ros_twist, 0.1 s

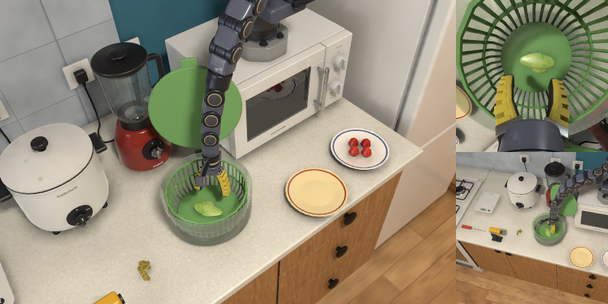R 352 227 98, 14 10 -98, 58 -82 0, 54. Camera 697 859 992, -37 -58 -73, -80 59 -6

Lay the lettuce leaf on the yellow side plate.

twist: {linear: {x: 0.073, y: -0.003, z: -0.100}, angular: {x: 0.17, y: -0.08, z: 0.00}}
gripper: {position: 0.057}
